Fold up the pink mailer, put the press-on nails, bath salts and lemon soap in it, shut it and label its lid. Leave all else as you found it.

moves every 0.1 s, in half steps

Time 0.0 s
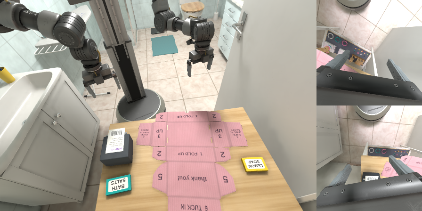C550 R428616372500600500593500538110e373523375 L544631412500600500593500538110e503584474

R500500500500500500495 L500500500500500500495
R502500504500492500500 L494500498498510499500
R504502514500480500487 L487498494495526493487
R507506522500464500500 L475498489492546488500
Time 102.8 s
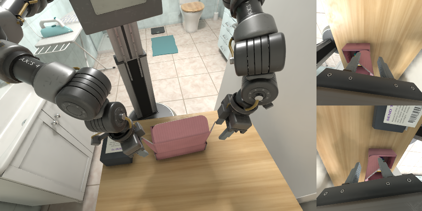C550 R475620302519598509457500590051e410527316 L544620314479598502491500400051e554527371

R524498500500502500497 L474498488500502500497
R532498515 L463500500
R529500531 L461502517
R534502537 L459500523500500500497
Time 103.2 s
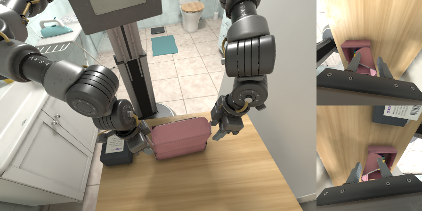C550 R480620304519598509458500591048e414527317 L538620314479598502490500400048e553526371

R536504537497500500497 L456504523497500500497
R523512541489500498500 L465512531489500498500
R503520545480500496503e484510497 L480520541479500497500e584504547
R494534543475498492500 L490524545474502499500
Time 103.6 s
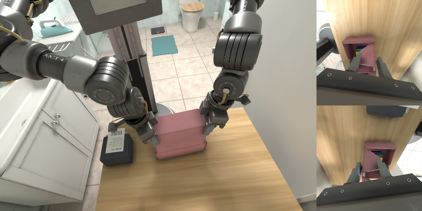C550 R484622312520598501458507591045e415529318 L532622320481598495490493401045e563526376

R497544537474494490507 L490528545473506503503
R498556527475492489500 L490534539473508503500
R498558514476492487504 L494540534473510503505
R493558505478492489500 L500542527476508503500
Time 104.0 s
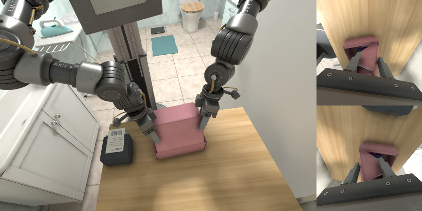C550 R484632318527595485455526586056e411537318 L530628328479595477486474405051e577532387

R489550498479492490500 L509536524479508503500
R490538494486494495500 L517504517486502501500
R494528495 L519466514496496499500
R497520497e506506502 L508424512498488499500
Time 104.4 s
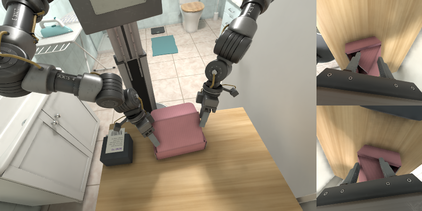C550 R483639317532592476453537580057e408543319 L532631331477592468484464408050e584534394

R497520500502500501500 L487410518500480497503
L444426515500472497500e484454473
L406458508500468497500e445476438
L375484500500466497500e409494412
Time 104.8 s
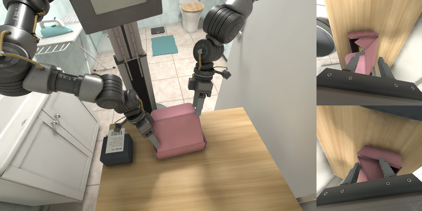C550 R483640317533591476454538580057e408543319 L524615335485592464500463407053e582526390

L369496495500466497500e385508407
L389506493500476497500e394512423
L417512491e417514449
L457510494500496500500e456506475
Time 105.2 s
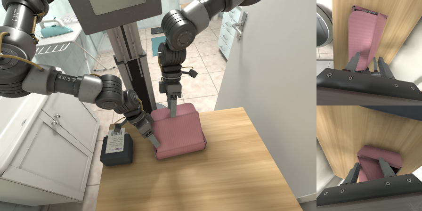C550 R483640317533591476454538580057e408543319 L503615334493592461515462408053e561528375

hold
hold
hold
hold
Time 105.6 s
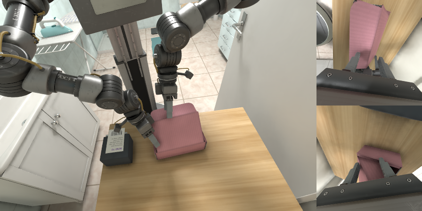C550 R483640317533591476454538580057e408543319 L499616334493592461516462409053e559528374

hold
L501502496
hold
hold
hold
